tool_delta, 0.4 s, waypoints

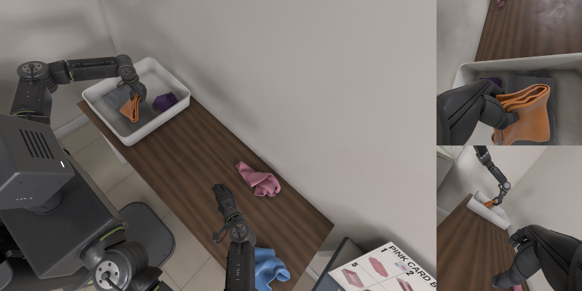R 102 838 202, -13 93 35, -31 -37 88, 64, tips 13 1 104, 17 78 105, 4 78 105, -10 78 102, -23 78 90. L -289 903 680, -47 88 -1, -88 -47 -1, 8, tips 14 -29 104, 17 -50 104, 3 -49 104, -10 -47 103, -23 -48 92. Base. Camera 1828, 11 89 45, 99 -13 0

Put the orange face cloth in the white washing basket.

R501499500500500500501t500499500i500501501m500501500r500500500l500500500 L500460519499500499492t500486495i500507498m500502499r500500500 B500499500
